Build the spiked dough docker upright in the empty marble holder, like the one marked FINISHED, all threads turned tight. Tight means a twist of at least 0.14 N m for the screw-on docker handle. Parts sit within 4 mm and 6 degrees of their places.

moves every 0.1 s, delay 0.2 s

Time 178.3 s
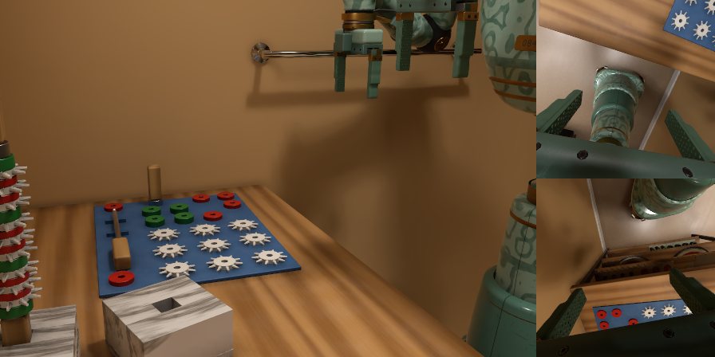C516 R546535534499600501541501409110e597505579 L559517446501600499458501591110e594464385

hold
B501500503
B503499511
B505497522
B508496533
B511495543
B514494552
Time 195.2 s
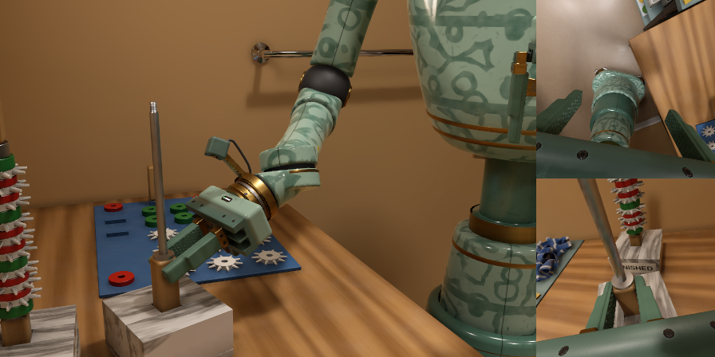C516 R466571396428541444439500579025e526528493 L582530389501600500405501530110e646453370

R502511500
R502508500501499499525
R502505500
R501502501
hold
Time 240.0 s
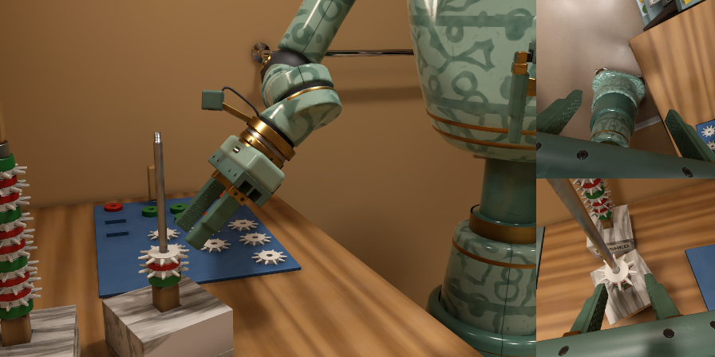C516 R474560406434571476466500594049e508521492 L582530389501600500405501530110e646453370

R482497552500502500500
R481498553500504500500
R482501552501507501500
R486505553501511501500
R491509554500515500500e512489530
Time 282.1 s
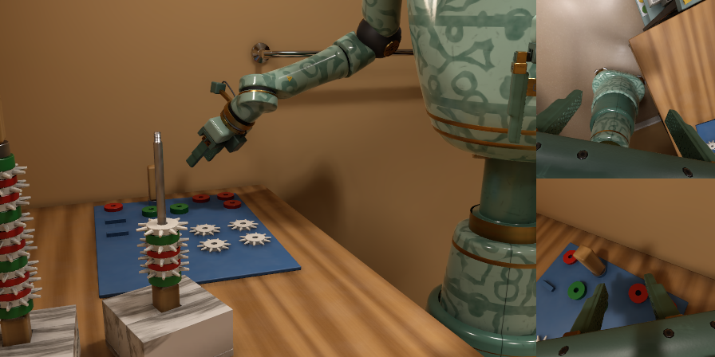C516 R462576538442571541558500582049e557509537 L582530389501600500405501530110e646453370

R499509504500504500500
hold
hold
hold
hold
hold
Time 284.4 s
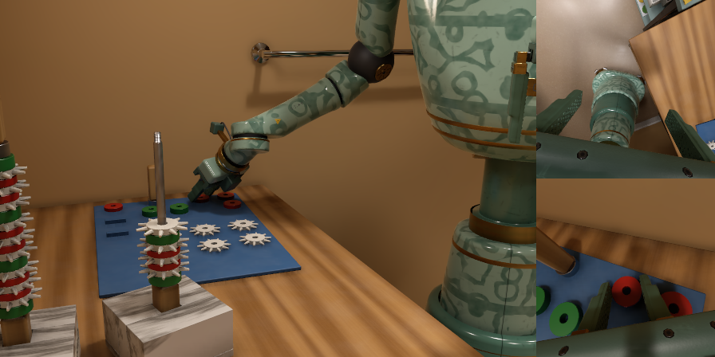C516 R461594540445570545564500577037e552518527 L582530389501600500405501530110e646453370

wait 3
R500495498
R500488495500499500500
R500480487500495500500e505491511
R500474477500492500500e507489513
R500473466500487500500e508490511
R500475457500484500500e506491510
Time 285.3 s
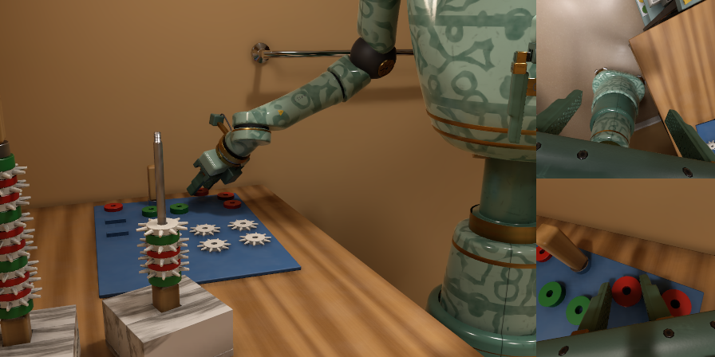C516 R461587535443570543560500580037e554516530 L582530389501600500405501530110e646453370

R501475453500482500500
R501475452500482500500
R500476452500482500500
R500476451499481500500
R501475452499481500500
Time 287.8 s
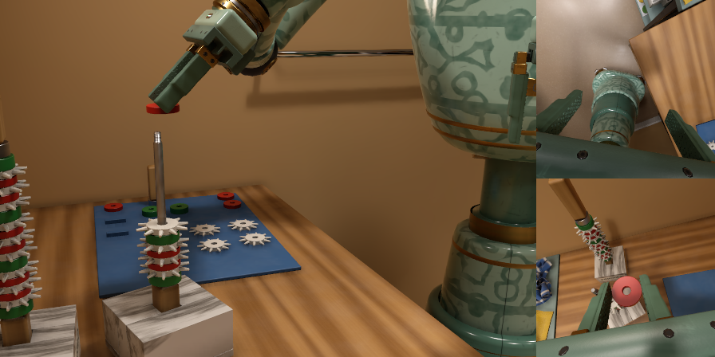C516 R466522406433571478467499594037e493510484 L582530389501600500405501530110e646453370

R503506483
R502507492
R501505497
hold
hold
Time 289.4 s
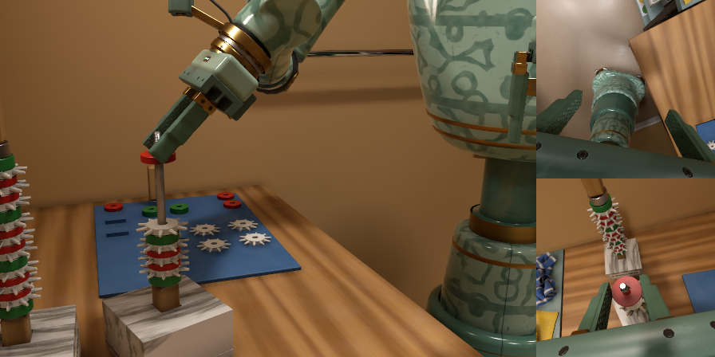C516 R466536397433571477467500594037e501517478 L582530389501600500405501530110e646453370

R501531500
R501519501500500500512
R501508501
hold
hold
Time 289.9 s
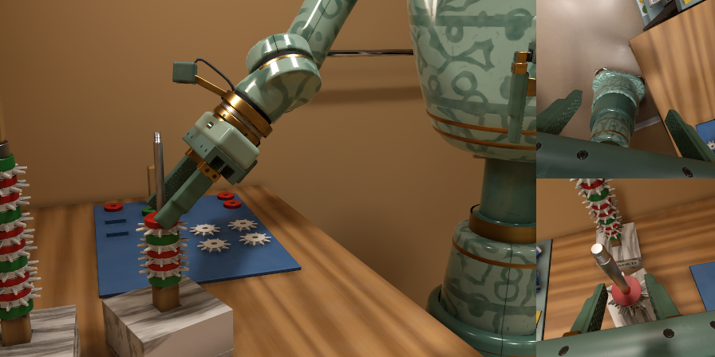C516 R466553397433571477467499594049e509522481 L582530389501600500405501530110e646453370

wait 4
R499499500
hold
hold
hold
R507498503
R514496506
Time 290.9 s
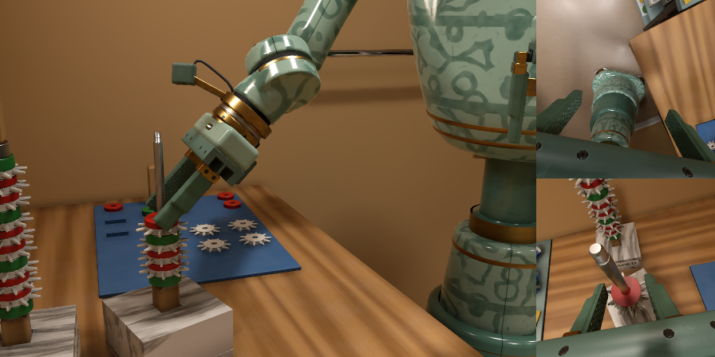C516 R466553397433571477467499594049e509522481 L582530389501600500405501530110e646453370

R520496513500502500500
R523498522500504500508
R517506533500508500500e507503523
R507515543500513500500e508502528
R500520549500515500500e510501530
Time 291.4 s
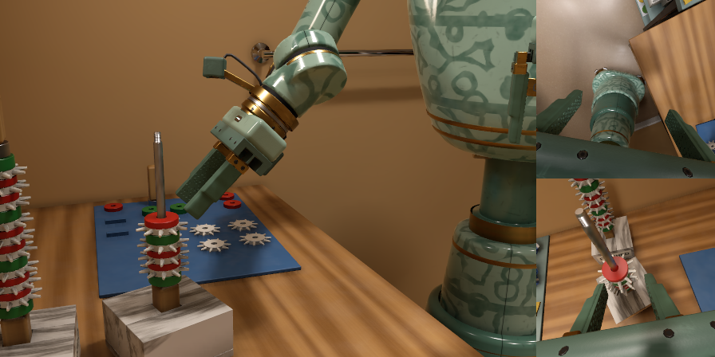C516 R476553406432571481473500596057e512523489 L582530389501600500405501530110e646453370

R497522552500517500500e511499531
R497522553500517501500e512498530
R497522553501517501500e512497529
R497523553501517500500e512497527
R497522553501517500500e512496525
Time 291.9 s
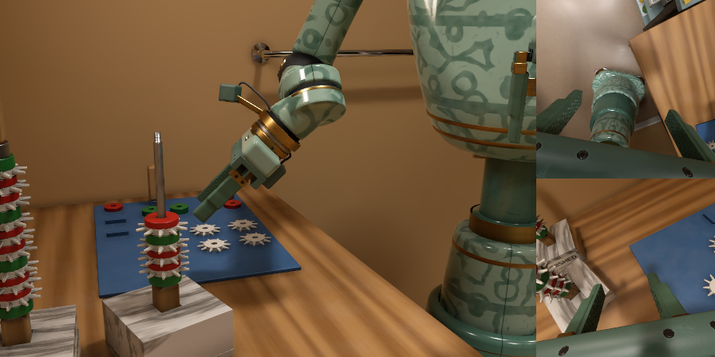C516 R475564434429570502503500600057e518523505 L582530389501600500405501530110e646453370

R498522553500517500500e513495524
R498522553500517500500e513494522
R498522551501517500500e512495519
R499520547501515500500e511495516
R500515536500511500500e508496512
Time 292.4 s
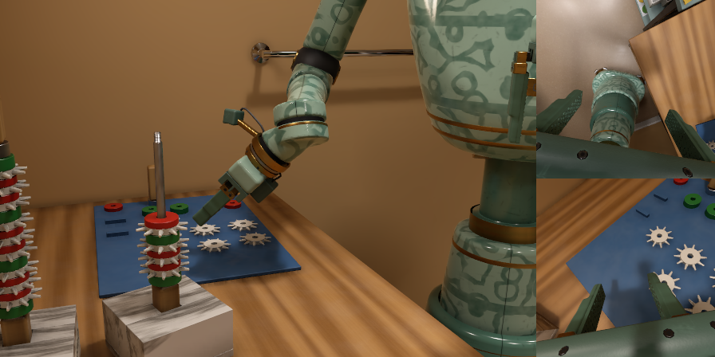C516 R474577462433571524534500594057e525520518 L582530389501600500405501530110e646453370

R500509524500508500500
R500504511
R500501503
hold
hold
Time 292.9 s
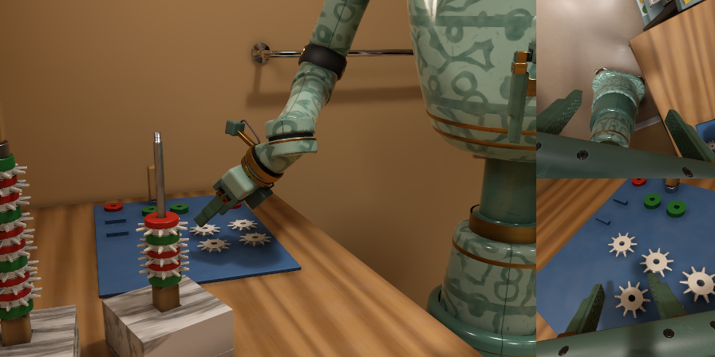C516 R473582474437571532545500589057e528519522 L582530389501600500405501530110e646453370

hold
hold
R500500499
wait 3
R501505500
R502510500
R502515500
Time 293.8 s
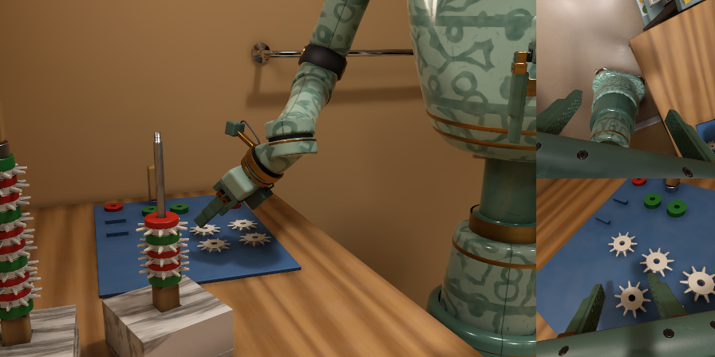C516 R473582474437571532545500589057e528519522 L582530389501600500405501530110e646453370

R501519500
R501518500
R501515500
R501511500
R500507500
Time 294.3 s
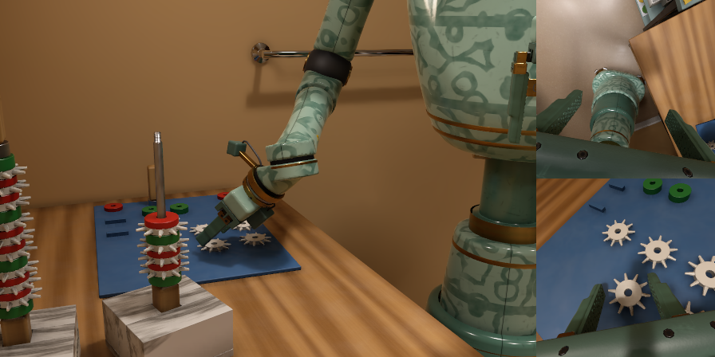C516 R474592473437571532545500589057e530522518 L582530389501600500405501530110e646453370

R500503500
hold
hold
R500499500500500500460
R500499500500500500460
R500500500500500500460
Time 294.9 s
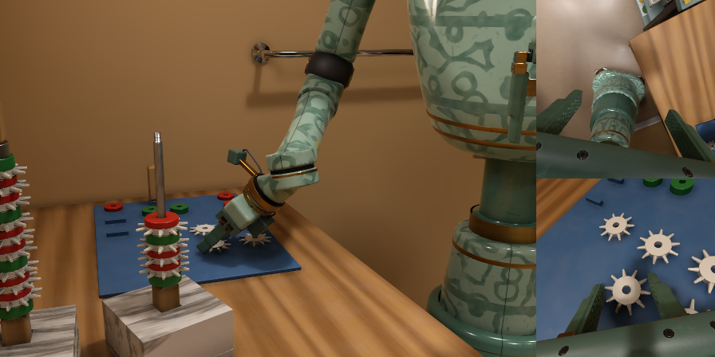C516 R474594473437571532545500589057e531522517 L582530389501600500405501530110e646453370

R501501501500500500466e497499500
R500501501
hold
hold
R500495500
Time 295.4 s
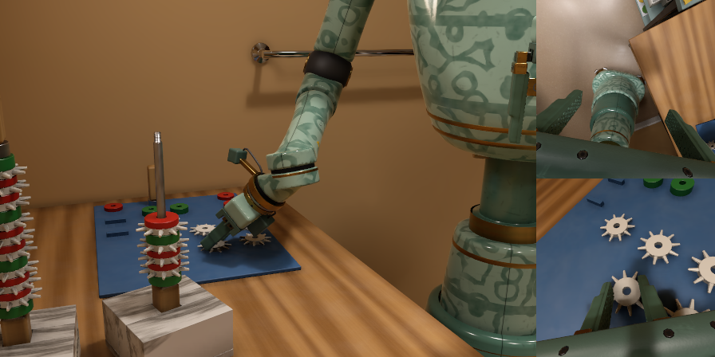C516 R474593473436570532545500589033e530522517 L582530389501600500405501530110e646453370

R500487497500499500500
R498475489500496500500
R497465481501493500500
R496460473501490500500e484495501
R496458466500487500500e480495498
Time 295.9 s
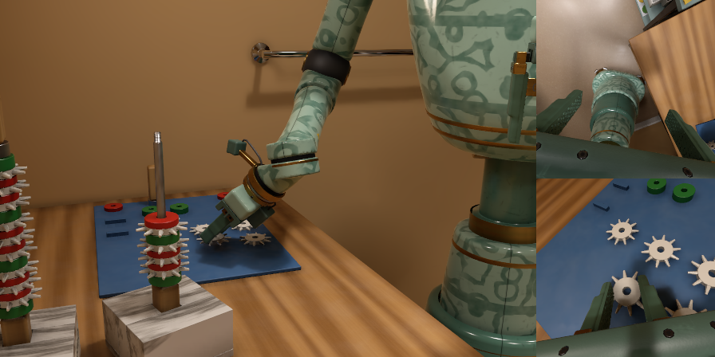C516 R474585470435571529541500591033e528520519 L582530389501600500405501530110e646453370

R495458463500485500500e480496495
R495458462500485500500e479497491
R496458462500485500500e478497488
R496458462500485500500e477496486
R496458462500485500500e476495483
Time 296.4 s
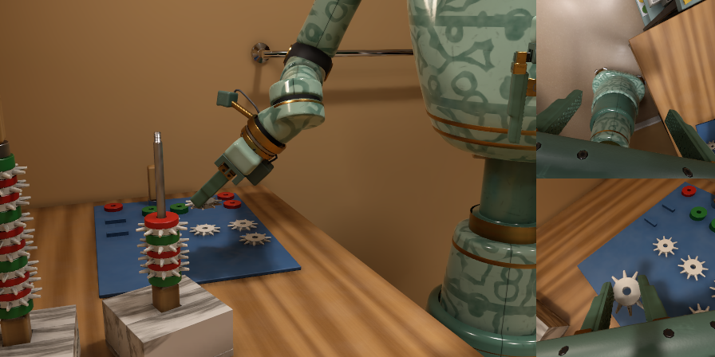C516 R472565453431571514519500598033e519518517 L582530389501600500405501530110e646453370

R496459463499485500500e475494481
R497458462499485500500e474493479
R497458463500485500500e474492475
R497459462500485500500e474490473
R498461462499486500500e476490471
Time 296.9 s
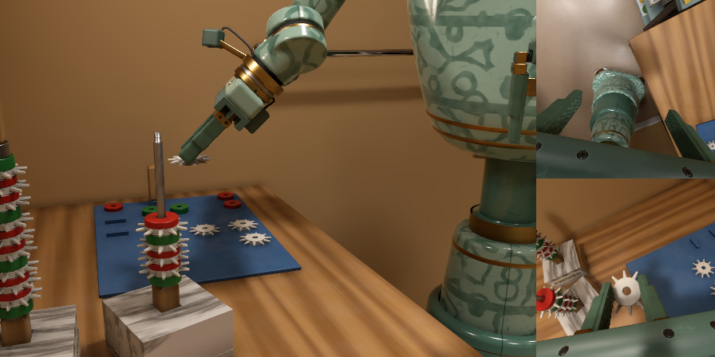C516 R469539430430571492488500599033e502514504 L582530389501600500405501530110e646453370

R498468461499488500500e481492467
R497477460500491500500
R497487459
R497496461
R498502471499499500500
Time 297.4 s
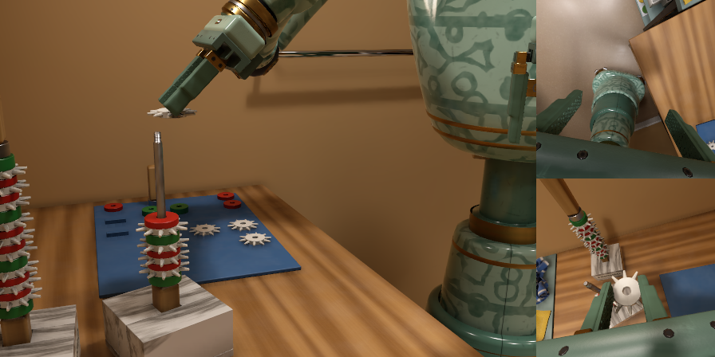C516 R467522409433571478467499595033e493511485 L582530389501600500405501530110e646453370

R500506482
R500507492
R500505497
hold
hold
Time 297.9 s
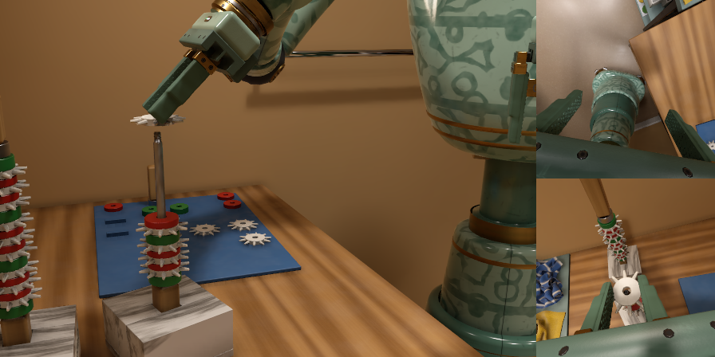C516 R467524397433571477467500594033e496513477 L582530389501600500405501530110e646453370

hold
hold
hold
R500500501
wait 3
R500500500
R500503499
R500506499
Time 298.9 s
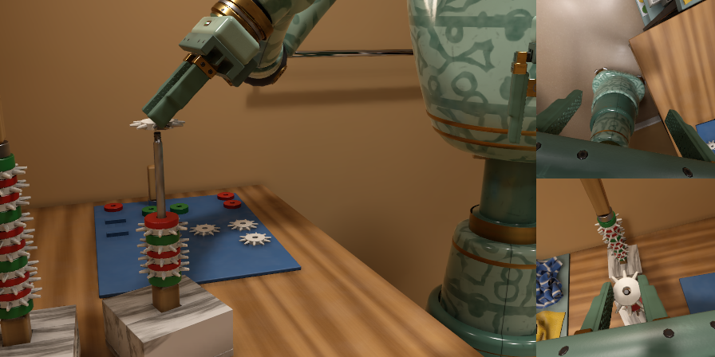C516 R466525397433571476467500594033e496514477 L582530389501600500405501530110e646453370

R500510500
R501515500e506504504
R501525500
R500534501
R501540501
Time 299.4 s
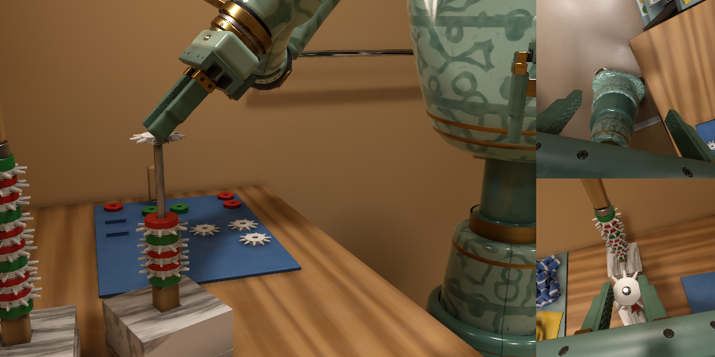C516 R466529397433571477467500594033e499515478 L582530389501600500405501530110e646453370

R501539501
R501529501e510507504
R501517500500500500524e504503502
R501508500
hold
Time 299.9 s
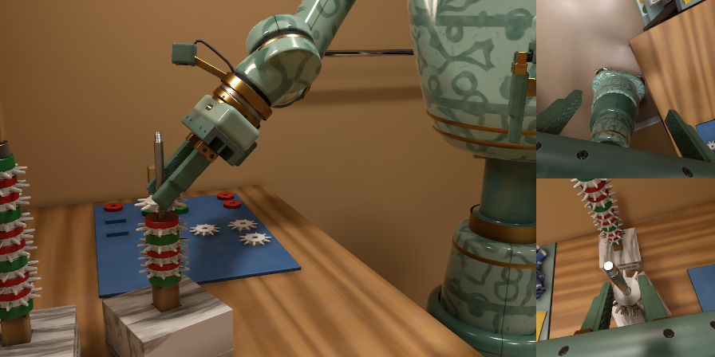C516 R466549397433570477467500594033e508522481 L582530389501600500405501530110e646453370

hold
hold
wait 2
R505498502
R512496506
R519495512500502500500
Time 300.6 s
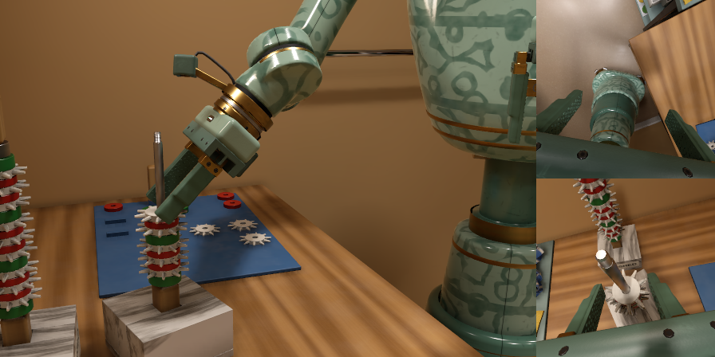C516 R466551397433571477467500594057e508522481 L582530389501600500405501530110e646453370

R523495519500504500492
R518501531500508500500
R510507542500512500500e505500526
R503510549500515500500
R500512553501517500500
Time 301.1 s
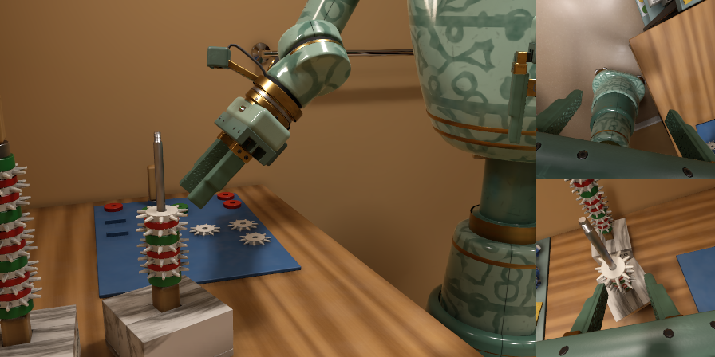C516 R476550408432571482475500597049e512523491 L582530389501600500405501530110e646453370

R499513555501518500500
R499513555500518500500e508496531
R499513555500518500500e508494531
R499513556501519501500e510493530
R500513556501519501500e512492529
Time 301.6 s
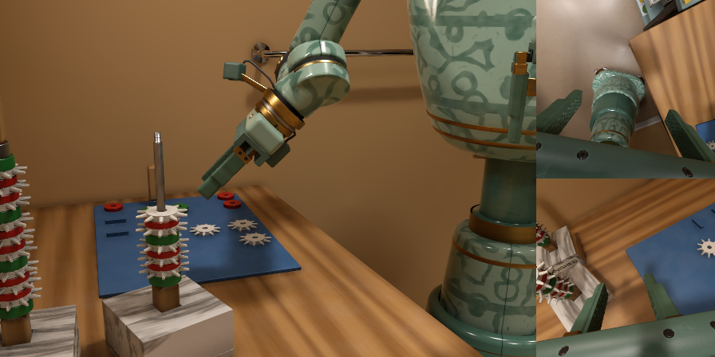C516 R477556433429571501502500600049e516522505 L582530389501600500405501530110e646453370

R501513555501518500500e513491528
R501513555501518500500e514491527
R501513555501518500500e515490526
R500513555501518500500e515489525
R501513555500518500500e515489523
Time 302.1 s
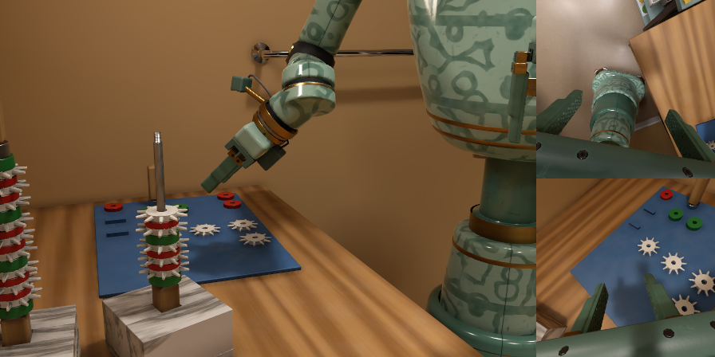C516 R477563463434571525535500594049e522517521 L582530389501600500405501530110e646453370

R502513554500518500500e516489521
R502512553501518500500e517490518
R502512553501517501500e517490516
R502513553501517501500e517491515
R502513552500517500500e517492512
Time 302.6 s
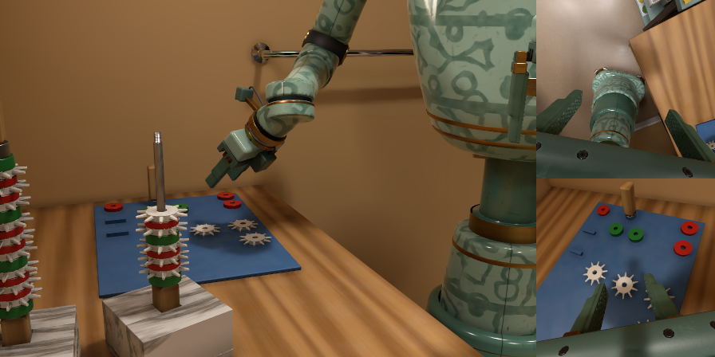C516 R478571495447571547566500575049e533510535 L582530389501600500405501530110e646453370

R503513552500517500500e516494509
R503514550500517500500e514496506
R503514544500515500500e511499503
R502511533501511500500e508500501
R502507521501507500500e504501499
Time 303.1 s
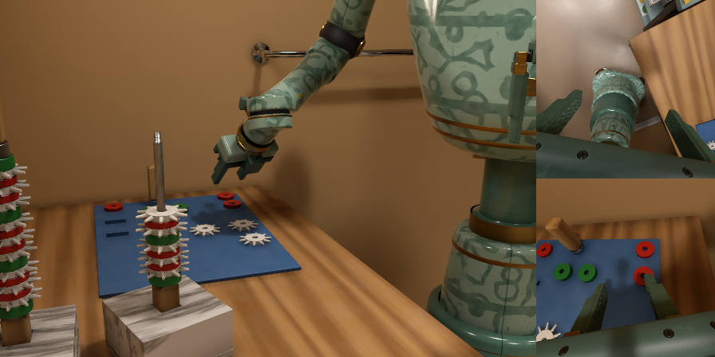C516 R479578521463571560585500552049e540507539 L582530389501600500405501530110e646453370

R501503510500504500500
hold
hold
hold
hold
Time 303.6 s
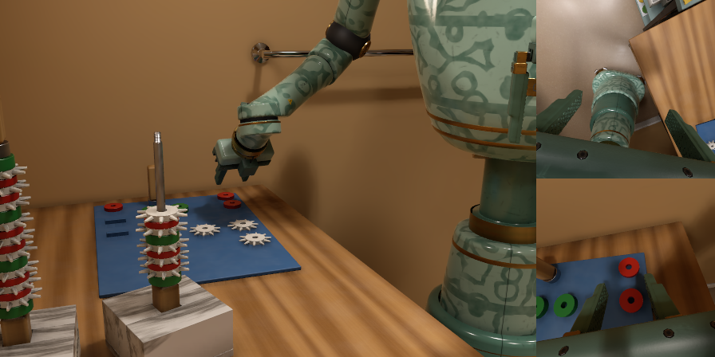C516 R480581531471571565591500541049e542507540 L582530389501600500405501530110e646453370

hold
R500500499
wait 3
R500505500
R501511499
R501516498
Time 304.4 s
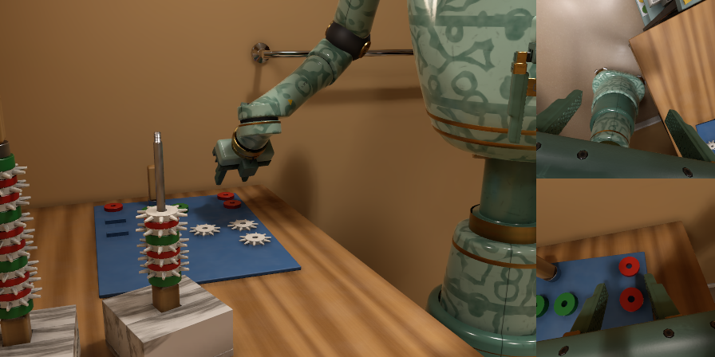C516 R480582531471571565591500541049e542508539 L582530389501600500405501530110e646453370

R501519498
R501519499
R501516500e498506493
R501511500
R500507500
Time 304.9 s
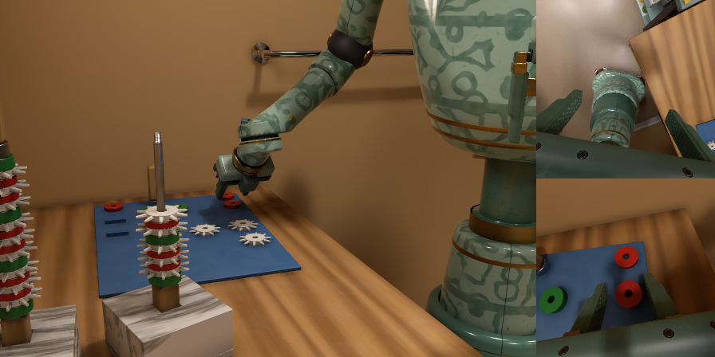C516 R480590530471570565591500541049e543512534 L582530389501600500405501530110e646453370

R500503500
hold
R500500500
R500500500500499500460
R500500500500500500460
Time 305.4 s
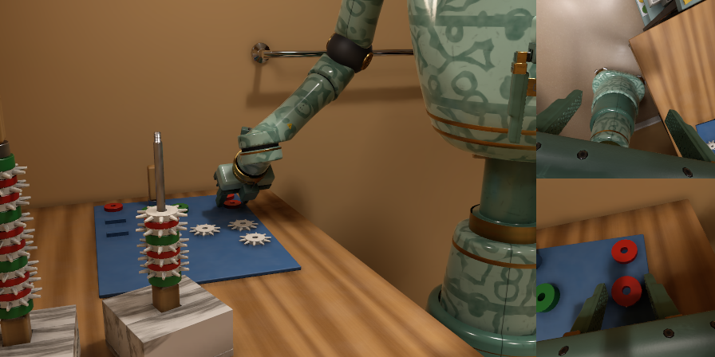C516 R480594530471570565591500541049e542513533 L582530389501600500405501530110e646453370

R500499500500500500462
hold
hold
hold
R500494499
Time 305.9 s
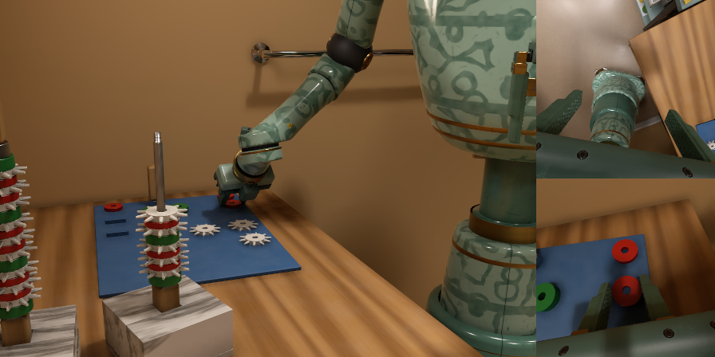C516 R480594530470571564591500542038e542513533 L582530389501600500405501530110e646453370

R500488496500499500500
R499480488500496500500
R497473478500492500500e495491510
R495471466500488500500e490492508
R494472457500484500500e487495504
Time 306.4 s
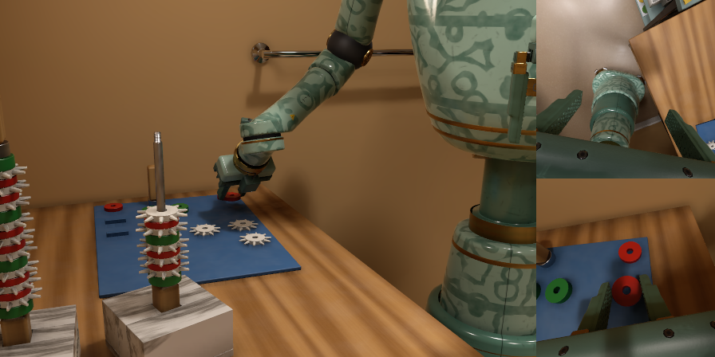C516 R480587526468571563589500546038e543512535 L582530389501600500405501530110e646453370

R493473454500483500500e484497501
R493473453500482500500e482498498
R494473452500482500500e480500496
R494473452500482500500e478501493
R494473452500482500500e476502491
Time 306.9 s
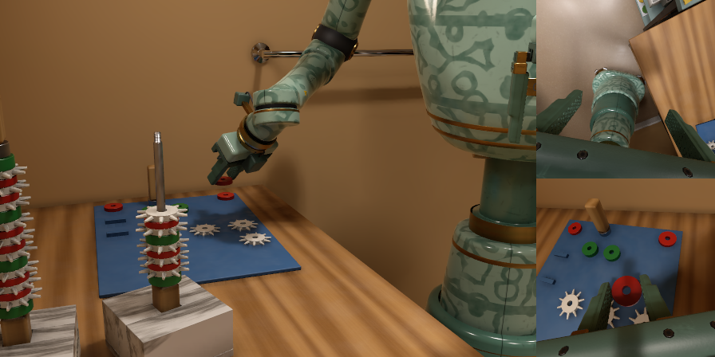C516 R476570500448571548568500573038e533509536 L582530389501600500405501530110e646453370

R494473452499483500500e475502488
R494473452499483500500e474503485
R495473452500482500500e474503483
R495473452500482500500e474503481
R495473451499482500500e473502478
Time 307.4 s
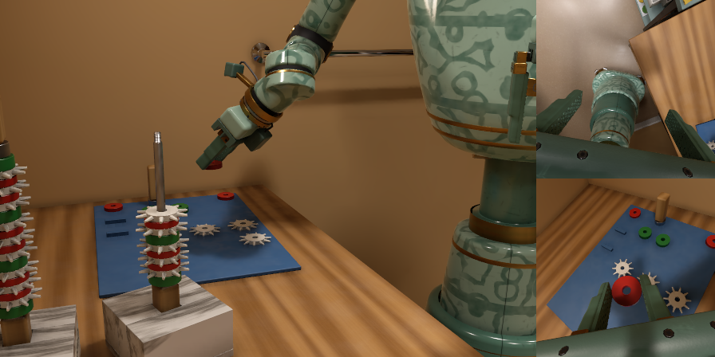C516 R473555473435571528540500592038e519510529 L582530389501600500405501530110e646453370

R496473451499482500500e473501476
R496473452500482500500e474500474
R496473452500482499500e475500472
R496472451499482499500e477499470
R497472451499482500500e479498469
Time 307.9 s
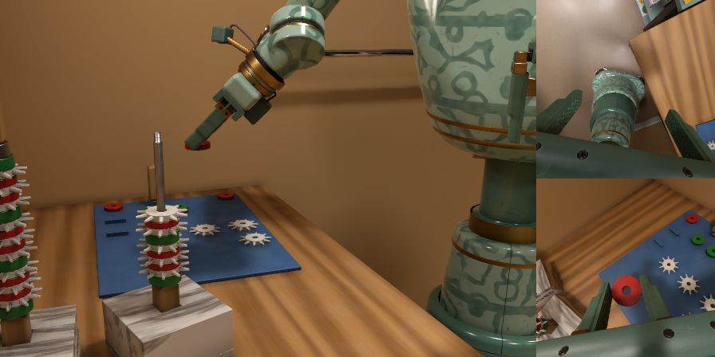C516 R471542449429570508510500599038e507511519 L582530389501600500405501530110e646453370

R497473451499482500500e482498468
R497474451499482500500e485499467
R498475451499483500500e488500466
R498480452499487500500e492501463
R498486454499491499500e496502461
